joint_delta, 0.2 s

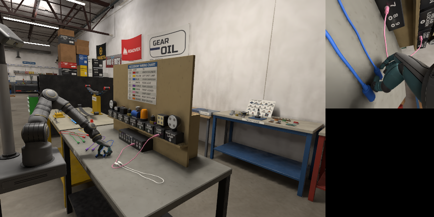R joints -74 47 -61 128 -9 21 58, 412 -19 883, -22 -34 -91, 83 -55 0, 14, tips 14 21 90, 14 58 91, 5 37 62. Torso joints 579. Base. Camera 10 -1085 1383, 63 76 -15, 77 -64 4

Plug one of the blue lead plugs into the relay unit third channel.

R501501501500501499501496t500503500i501496500m500500499 B500500500
